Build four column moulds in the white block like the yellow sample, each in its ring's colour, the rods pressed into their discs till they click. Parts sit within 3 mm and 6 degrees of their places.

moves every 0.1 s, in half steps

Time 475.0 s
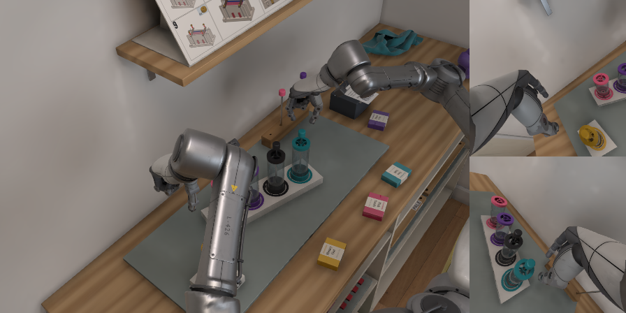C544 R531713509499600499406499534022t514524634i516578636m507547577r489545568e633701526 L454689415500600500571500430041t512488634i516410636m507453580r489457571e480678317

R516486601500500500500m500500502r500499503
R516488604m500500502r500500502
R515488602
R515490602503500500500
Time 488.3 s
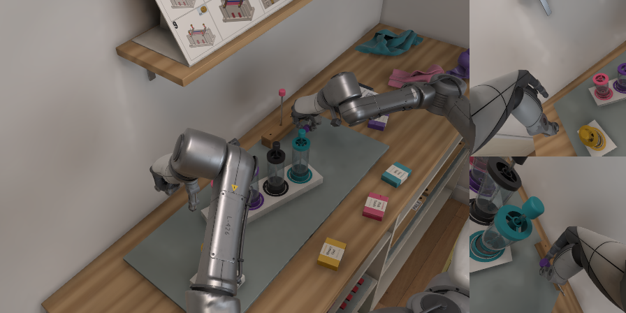C544 R537737524511596526405502531006t516534634i517565635m507549568r489546560e637714526 L454689415500600500571500430041t512488634i516410636m507453580r489457571e480678317

R543434423463496508500t504538482
R544440419462496509500t504538482
R544444416462496509500t504538482e535476502
R541446416462494506500t504538482
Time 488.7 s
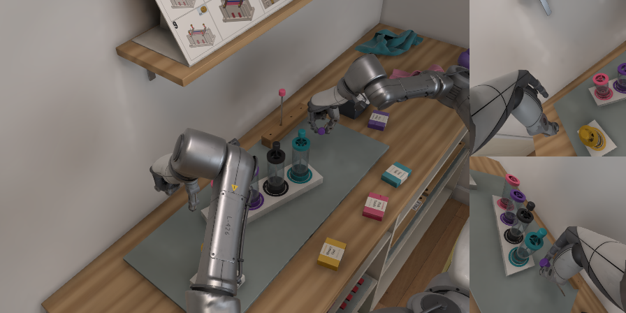C544 R546725505504600500404503527006t516534634i517565635m507549568r489546560e646708527 L454689416500600500571500430041t512488634i516410636m507453580r489457571e480678317

R529446414462494506500t504538482
R513444413462494506500t504538482
R491440415462496509500t504538482
R472438419462496509500t504538482
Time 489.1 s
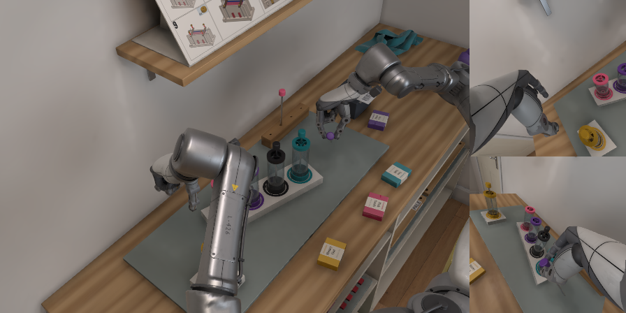C544 R547713486498596474403504522006t516534634i517565635m507549568r489546560e646705527 L454689416500600500571500430041t512488634i516410636m507453580r489457571e480678317

R455438427463494508500t504538482
R442440434463494508500t504538482
R431444442462494509500t504538482
R425448450462496509500t504538482
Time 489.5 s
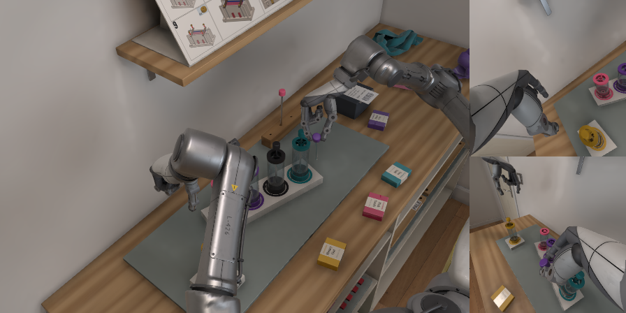C544 R533700472495585448401504516006t516534634i517565635m507549568r489546560e631706526 L454689415500600500571500430041t512488634i516410636m507453580r489457571e480678318

R419450456463496511500t504538482
R416454459463496511500t504538482
R417458466464496509500t504538482
R421464470469498508500t504538482
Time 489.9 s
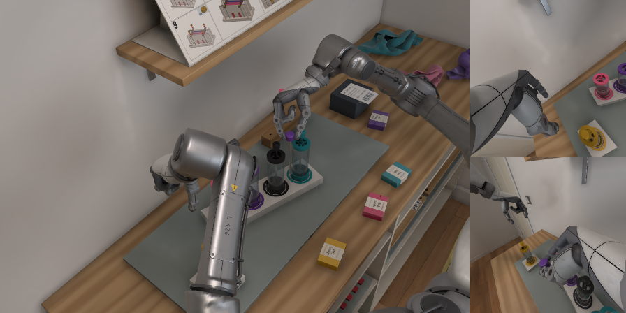C544 R515690463493569427401502511006t516534634i517565635m507549568r489546560e613709521 L454689415500600500571500430041t512488634i516410636m507453580r489457571e480678317

R434468475474498508500t504538482
R447474479477498508500t504538482
R462482486483500505500t504538482
R475488491489500505500t504538482
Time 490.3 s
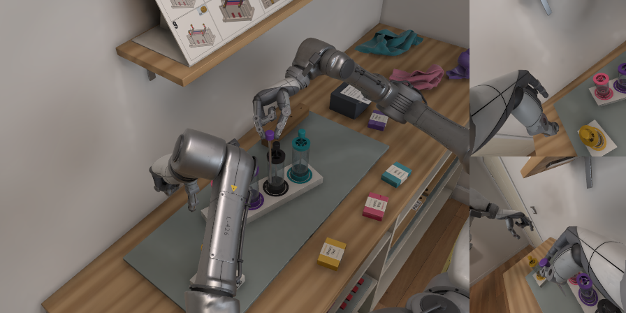C544 R504684458492557418400500510006t516534634i517565635m507549568r489546560e602711516 L454689415500600500571500430041t512488634i516410636m507453580r489457571e480678317

R489492494t504538482
Rt504538481
R504498502500502500500t504538481
R504498502t504538482
